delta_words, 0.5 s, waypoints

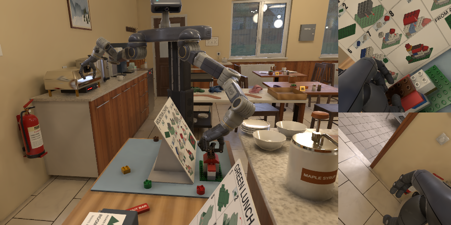R -533 188 1491, 0 100 0, -99 0 -13, 42, tips 14 18 124, 23 75 125, 6 75 125, -10 40 66, -21 39 60. L 165 443 864, -1 100 0, 99 1 -13, 11, tips 17 -29 106, 17 -67 107, 6 -44 73, -10 -40 65, -21 -39 59. Base. Camera 548, -1 29 96, 100 3 0

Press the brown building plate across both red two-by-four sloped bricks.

R right 0 cw 1 open 1t500500500i500500500r500500500l500500500 L right 0 tipaway 0 close 8t501496499i501509499m500500501r500500501l500500501 B500500500
